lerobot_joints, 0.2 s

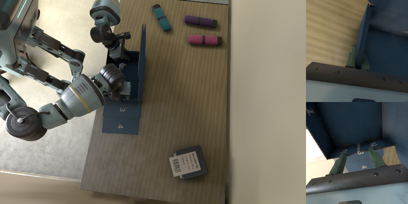R joints 112 40 -92 93 84 -85 -44, 545 -214 81, -1 -1 -100, 99 13 -1, 62. L joints 96 15 -90 100 38 -90 94, 522 22 23, 48 7 -88, 14 -99 0, 9. Torso joints 370. Base. Camera 757 -500 986, -7 31 -95, 98 21 0
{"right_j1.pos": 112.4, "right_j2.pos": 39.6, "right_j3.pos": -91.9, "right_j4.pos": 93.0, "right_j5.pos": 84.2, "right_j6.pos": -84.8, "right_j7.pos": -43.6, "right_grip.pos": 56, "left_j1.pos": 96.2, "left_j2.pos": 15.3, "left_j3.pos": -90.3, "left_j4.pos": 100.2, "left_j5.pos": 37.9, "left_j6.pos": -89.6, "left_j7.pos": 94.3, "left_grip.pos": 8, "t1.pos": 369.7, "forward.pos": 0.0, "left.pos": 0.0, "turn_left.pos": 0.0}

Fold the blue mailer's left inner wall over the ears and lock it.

{"right_j1.pos": 111.9, "right_j2.pos": 39.0, "right_j3.pos": -92.2, "right_j4.pos": 92.7, "right_j5.pos": 84.1, "right_j6.pos": -84.5, "right_j7.pos": -43.5, "right_grip.pos": 57, "left_j1.pos": 96.0, "left_j2.pos": 15.2, "left_j3.pos": -91.2, "left_j4.pos": 100.6, "left_j5.pos": 36.1, "left_j6.pos": -89.5, "left_j7.pos": 95.0, "left_grip.pos": 6, "t1.pos": 369.2, "forward.pos": 0.2, "left.pos": 0.0, "turn_left.pos": 0.0}
